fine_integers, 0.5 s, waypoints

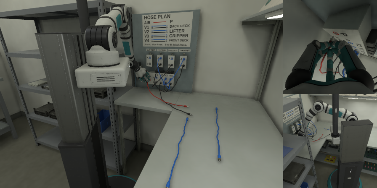R 291 652 121, 57 33 -75, 70 -68 23, 10, tips 0 -13 147, 12 -4 147, 8 10 146, -7 10 146, -13 -4 147. Base. Camera 224 -713 530, 1 93 -37, 100 -2 -2
29113,65225,12055,-26105,-12370,-10776,974,0,-1316,14688,1241,-405,14699,762,1048,14644,-709,1029,14645,-1279,-381,14683,0,0,0

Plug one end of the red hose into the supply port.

29735,66122,11763,-26217,-11183,-11401,1028,0,-1295,14678,1174,-403,14657,715,1022,14623,-1400,332,14533,-180,220,13985,2,1,1
